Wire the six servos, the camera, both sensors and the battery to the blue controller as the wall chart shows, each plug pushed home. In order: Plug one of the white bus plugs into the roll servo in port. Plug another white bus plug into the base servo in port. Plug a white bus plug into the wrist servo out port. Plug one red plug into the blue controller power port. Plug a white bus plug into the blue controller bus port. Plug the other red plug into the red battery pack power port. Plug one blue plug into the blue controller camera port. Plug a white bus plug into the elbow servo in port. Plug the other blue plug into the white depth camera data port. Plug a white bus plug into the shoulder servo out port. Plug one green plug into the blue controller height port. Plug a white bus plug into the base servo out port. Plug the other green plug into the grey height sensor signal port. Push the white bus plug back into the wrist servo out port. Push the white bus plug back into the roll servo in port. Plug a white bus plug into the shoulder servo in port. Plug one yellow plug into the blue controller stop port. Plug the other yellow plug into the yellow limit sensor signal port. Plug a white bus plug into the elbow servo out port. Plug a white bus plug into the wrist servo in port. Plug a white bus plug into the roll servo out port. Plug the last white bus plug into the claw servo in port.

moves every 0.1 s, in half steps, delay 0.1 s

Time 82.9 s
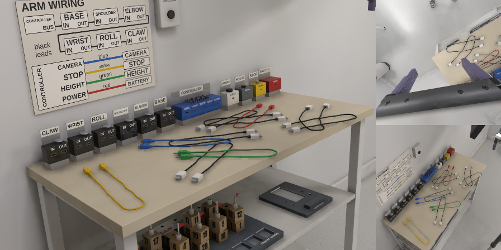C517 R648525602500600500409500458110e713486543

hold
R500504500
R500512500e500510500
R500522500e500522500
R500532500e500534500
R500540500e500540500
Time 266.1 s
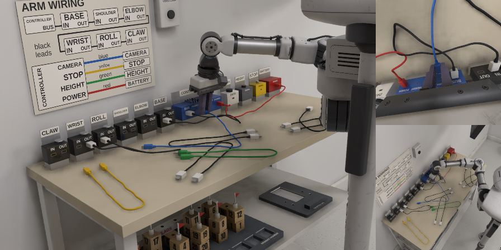C517 R506601606486598514427500432013e603555589

hold
hold
hold
R493500506503500503500
R487498513506500507500
R487498515505500505500
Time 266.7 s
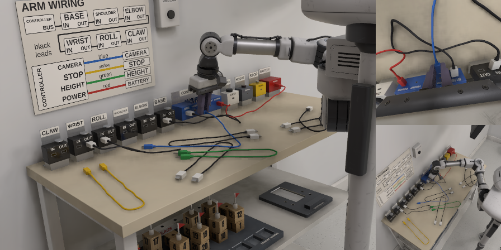C517 R504601607485598516427500432013e603555590

R489500513
R490502511
R490500511
R489498513
R487496515
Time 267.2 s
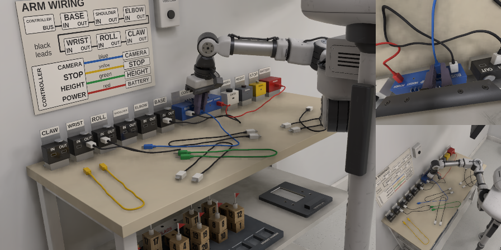C517 R502601610484597517427500432013e601556590

R487498515
R490498511
R495498505
R500498500
R502498500e512494497
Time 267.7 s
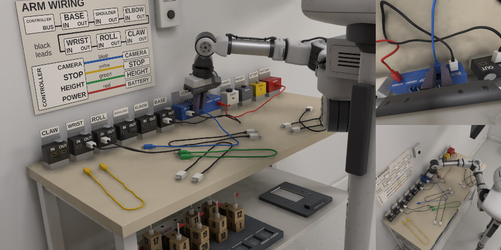C517 R501601611484597516427500432013e599556590

hold
hold
R500498500500500502513
hold
hold
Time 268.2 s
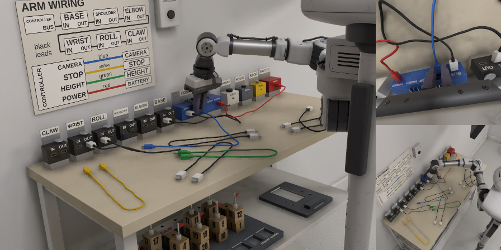C517 R501601611483597517427499432013e600556590

hold
hold
hold
R502496500
R505474495
R510452489500502500500
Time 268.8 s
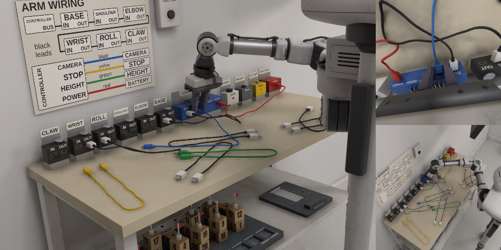C517 R501600611483597517427499432026e601555590

R519446477500510498500
R528454464500522498500e518462488
R540472451498542499500e525462486
R550490445495558497500e527468485
R550504445495564497500e523468484
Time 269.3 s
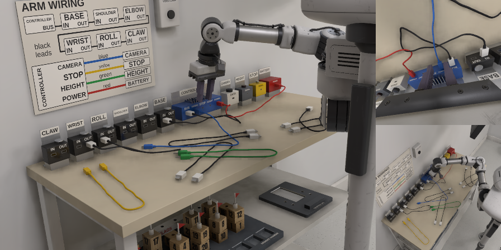C517 R508589603487597520416499446026e605547587

R546508450495566497500
R542508453496568499500
R541510455494568499500
R541510455494568499500e513476487
R541508457496566499500e517472484
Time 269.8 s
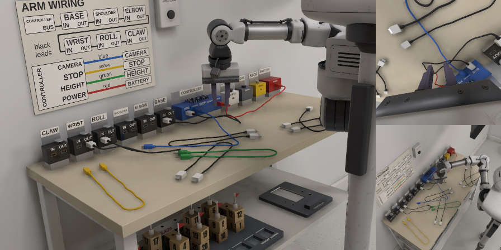C517 R520590589500598519400499506026e610541584

R541508457496566501500e521476483
R541508455495568503500e526480481
R542510453495568503500e531488482
R546514450497566503500e534516494
R546522450497560503500e536524495
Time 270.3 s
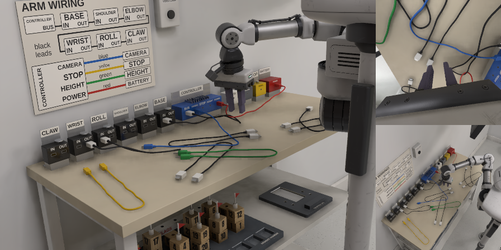C517 R532593577509599512423499564026e617535579

R542530453497552503500
R529532468498534500500
R515530484498518500500
R505520495
hold
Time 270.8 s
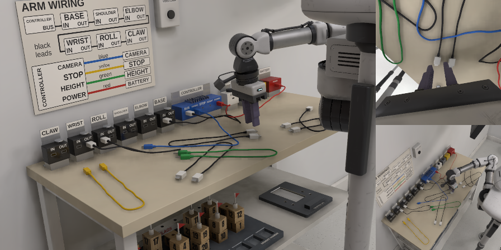C517 R541600567510599506454500589026e625538577

hold
hold
hold
R500522500500498500512
R500544500
R500546500500498500500
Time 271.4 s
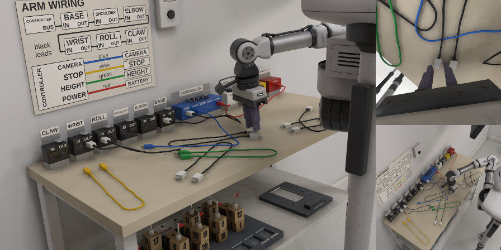C517 R541604567510599505454500589026e625540578

R500534500
R500518500
hold
hold
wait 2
R500502500500500498462
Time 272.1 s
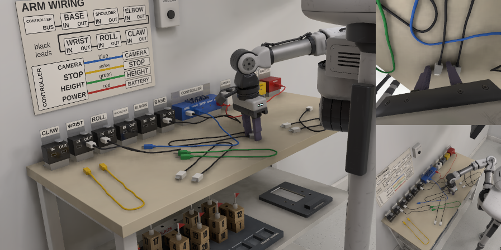C517 R541610567510599505454500589038e624543579

hold
hold
hold
hold
hold
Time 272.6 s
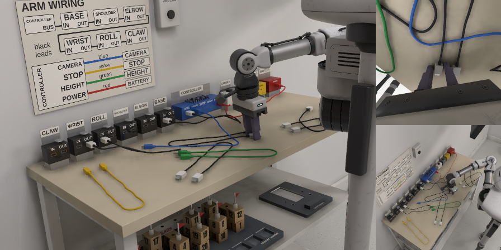C517 R541610567511599506454500589020e624543580

hold
hold
R502488500500498500500
R502464500500496500500
R499438502500486500500
R493418504500472500500e495472489
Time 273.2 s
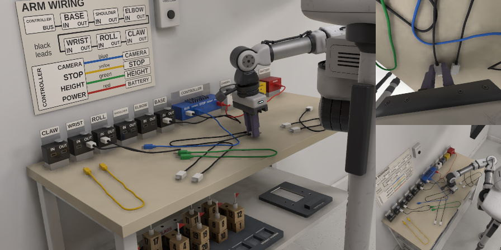C517 R541607567510599506452500588017e624542579

R474420510500460500500e475476500
R445440519500450498500e449488519
R424468527500442498500e427502532
R413488531502438500500e422512533
R411498530502436501500e419518530
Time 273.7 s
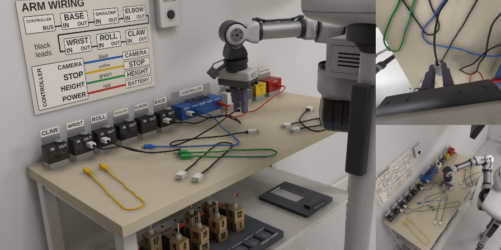C517 R531590571508599509422501562017e615538581

R409502524500434500500e422522527
R407500514500432500500e421522523
R406502502502432501500e422518517
R407502490502432501500e420516511
R409502481502432501500e421516507
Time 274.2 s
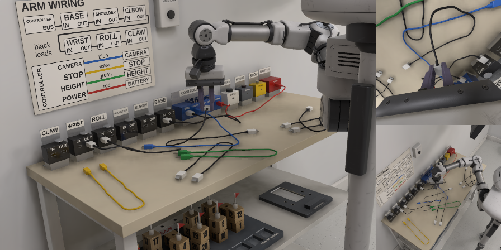C517 R506589576501599513400501504017e593543588

R408504477500436502500e422516502
R408504475500440502500e423514498
R408506475500446502500e420512493
R409516475500452502500
R426534485500462502500
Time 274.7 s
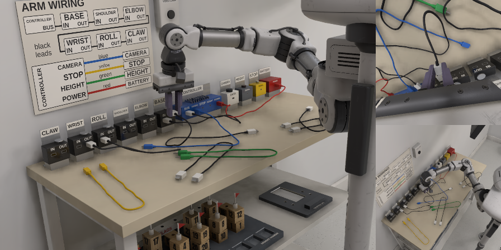C517 R481590569493599512415500448017e570547588

R452552499500476502500
R472550513500488502500
R482530519
R487510515
hold
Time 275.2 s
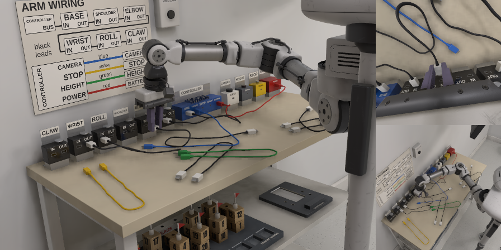C517 R468601570490599510427500432017e560554587

hold
R500500500
hold
hold
R495500505
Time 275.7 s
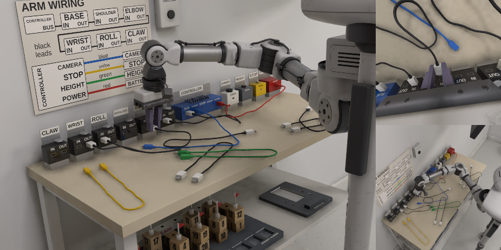C517 R467601570490599510427500432017e560554587

R492502510502498500500e491492496
R492502508
R494500508
R492500508
R490500511
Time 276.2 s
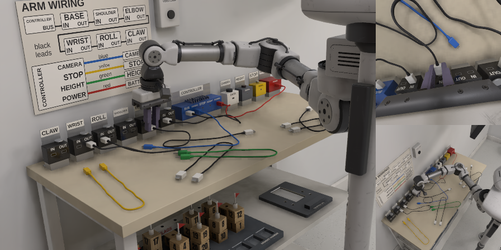C517 R465601572490599511428501431017e559554586

R489500513
R486500518
R486500518
hold
R495500505
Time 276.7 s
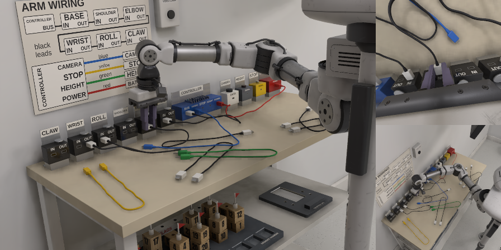C517 R463601574491599510428501431017e556554585

R500500500
R502500500
hold
hold
R500500500500502498510
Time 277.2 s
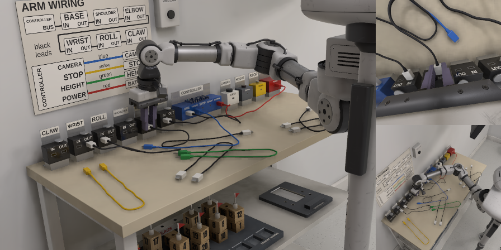C517 R463601574490599511428500431017e557554586

R500500500500502498505
R502500500500500500500
hold
hold
hold
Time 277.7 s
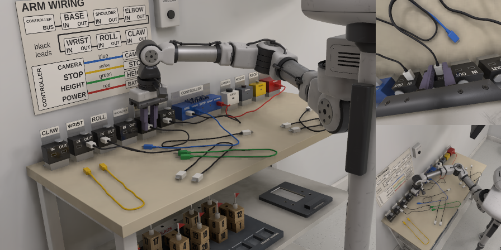C517 R463601574490599511427501431022e557554586

R500486498
R503462495
R505446486500494500500e502470493
R508448473500484502500e505470495
R505466462502468501500e508484498
